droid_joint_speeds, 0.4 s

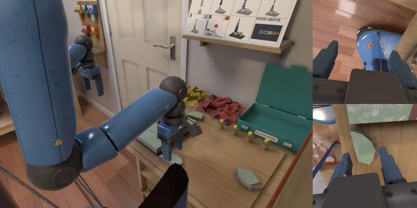R joints 9 -16 120 0 -104 -99, 329 -256 863, 0 0 -100, 100 -1 0, 52. L joints 8 -3 117 0 -114 -8, 400 260 912, 0 0 -100, 0 -100 0, 94. Torso joints 741. Base. Camera -60 -523 1318, 66 56 -50, 63 -78 -4

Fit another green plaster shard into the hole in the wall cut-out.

[0.02, 0.00, -0.04, 0.00, 0.04, 0.00, 0.45, 0.00, 0.00, 0.00, 0.00, 0.00, 0.00, 0.00, 0.000, 0.000, 0.000, 0.000]
